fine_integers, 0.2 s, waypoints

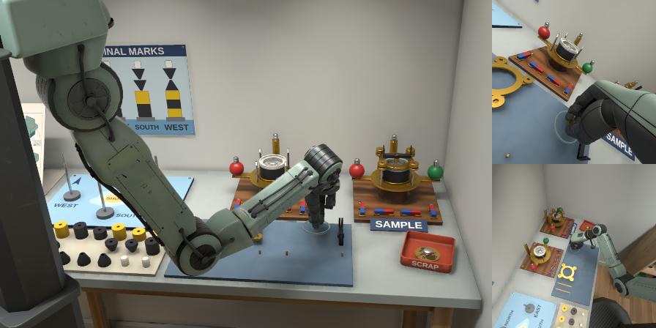R 639 -86 64, 0 0 -100, 85 52 0, 3, tips 20 43 148, 31 66 150, 8 64 150, -13 49 74. Base. Camera -397 -781 878, 66 59 -46, 64 -76 -6
63854,-8610,6357,15339,27382,12,337,2003,4269,14830,3105,6600,15047,785,6433,15013,-1330,4863,7435,0,0,0

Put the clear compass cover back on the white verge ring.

64733,-6817,9747,15346,27418,-9,0,2063,5108,14582,2988,6105,14911,744,5932,14804,-1330,4963,7135,-7,0,-2
